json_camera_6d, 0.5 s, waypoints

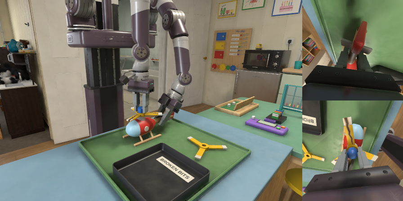R -41 33 725, 0 96 29, -88 -14 45, 30. L 37 95 812, -51 86 6, 62 41 -67, 27. Base. Camera 380, 1 -96 -29
{"right": {"position": [-0.041, 0.033, 0.725], "rotation": [-0.471, 0.252, -0.845, -0.882, -0.140, 0.450], "gripper": 0.030}, "left": {"position": [0.037, 0.095, 0.812], "rotation": [0.599, 0.297, 0.744, 0.621, 0.415, -0.665], "gripper": 0.027}, "base": [0.000, 0.000, 0.000]}

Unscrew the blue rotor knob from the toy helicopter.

{"right": {"position": [-0.041, 0.034, 0.725], "rotation": [-0.471, 0.253, -0.845, -0.882, -0.141, 0.449], "gripper": 0.017}, "left": {"position": [0.036, 0.095, 0.812], "rotation": [0.599, 0.297, 0.744, 0.621, 0.416, -0.665], "gripper": 0.013}, "base": [0.000, 0.000, 0.000]}
